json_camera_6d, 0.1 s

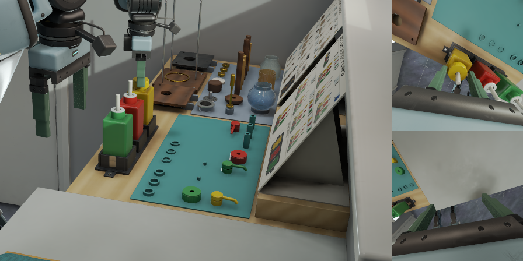R -213 -26 978, -7 90 42, -30 39 -87, 110. L -143 -135 1588, -6 90 43, 8 43 -90, 50. Base. Camera 717, 6 -90 -43
{"right": {"position": [-0.213, -0.026, 0.978], "rotation": [0.953, 0.184, -0.241, -0.296, 0.388, -0.873], "gripper": 0.110}, "left": {"position": [-0.143, -0.135, 1.588], "rotation": [0.995, 0.024, 0.095, 0.075, 0.431, -0.899], "gripper": 0.050}, "base": [0.000, 0.000, 0.000]}

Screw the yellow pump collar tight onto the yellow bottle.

{"right": {"position": [-0.213, -0.026, 0.978], "rotation": [0.953, 0.184, -0.242, -0.296, 0.388, -0.873], "gripper": 0.110}, "left": {"position": [-0.143, -0.135, 1.588], "rotation": [0.862, -0.168, 0.479, 0.504, 0.399, -0.766], "gripper": 0.050}, "base": [0.000, 0.000, 0.000]}
